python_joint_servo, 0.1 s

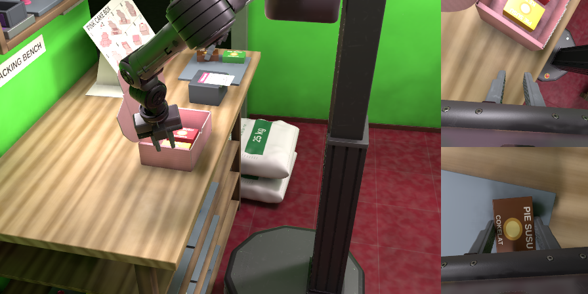R joints 39 67 -89 59 -17 14 73, 451 -536 865, 39 11 -91, 28 -96 0, 56. L joints 81 73 -122 109 -42 2 56, 355 270 977, 0 -34 -94, -91 -40 14, 27. Torso joints 945. Base. Camera -37 1271 1710, 19 -80 -57, -97 -22 -2
right.servo_j([0.682, 1.164, -1.547, 1.032, -0.305, 0.236, 1.267])
right.gripper.move(0.056)
left.servo_j([1.420, 1.268, -2.125, 1.906, -0.727, 0.039, 0.977])
left.gripper.move(0.027)
torso.move(0.945)
base.move(0.000, 0.000, 0.000)

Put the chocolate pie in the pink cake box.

right.servo_j([0.728, 1.293, -1.517, 1.212, -0.377, 0.182, 1.272])
right.gripper.move(0.054)
left.servo_j([1.420, 1.270, -2.126, 1.908, -0.726, 0.038, 0.976])
